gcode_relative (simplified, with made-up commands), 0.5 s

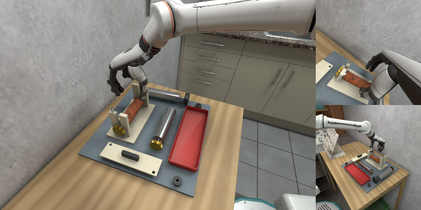R 703 -345 157, -1 -2 -100, 95 -30 -1, 74, tips 21 18 176, 34 114 178, 9 114 178, -14 57 94, -30 55 84. Base. Camera 551 127 532, 7 -74 -67, -99 -10 0

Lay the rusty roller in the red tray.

G91 G1 X2.8 Y4.3 Z-40.4 A0.1 B0.3 C2.7 S73.9
